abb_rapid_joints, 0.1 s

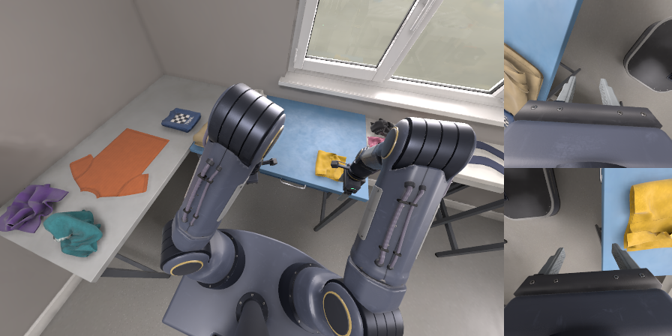R joints -20 51 -39 96 15 39 -108, 495 -251 872, 0 0 -100, 100 0 0, 90. L joints -52 49 -49 123 27 14 -78, 418 154 893, 24 10 -96, -88 -39 -26, 45. Torso joints 554. Base. Camera 41 22 1555, 53 18 -83, 32 -95 0
T_ROB_R: MoveAbsJ [-20.0,50.5,-39.1,95.8,15.0,39.3,-108.0], vmax, fine, tool0;
T_ROB_R: g_MoveTo 90.1;
T_ROB_L: MoveAbsJ [-51.9,48.7,-48.9,123.4,27.1,13.6,-77.6], vmax, fine, tool0;
T_ROB_L: g_MoveTo 45.2;
Set_torso [553.8];
Set_base [0.0,0.0,0.0];

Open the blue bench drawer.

T_ROB_L: MoveAbsJ [-53.3,53.6,-44.3,122.8,28.0,5.8,-76.7], vmax, fine, tool0;
Set_base [0.0,-0.1,0.0];
